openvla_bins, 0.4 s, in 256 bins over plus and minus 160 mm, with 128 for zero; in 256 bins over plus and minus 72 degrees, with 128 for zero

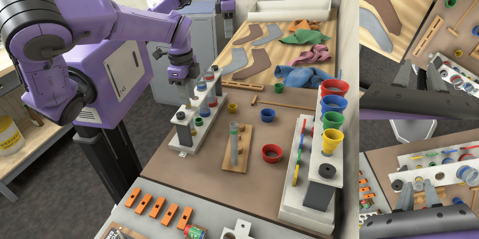R 24 -68 729, 15 76 63, 44 -62 65, 27. L 190 -339 915, 16 76 63, -10 65 -75, 37. Base. Camera 583, -16 -76 -63

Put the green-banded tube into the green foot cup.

160 135 78 128 129 128 98 128 128 128 128 128 128 101 128 128 128
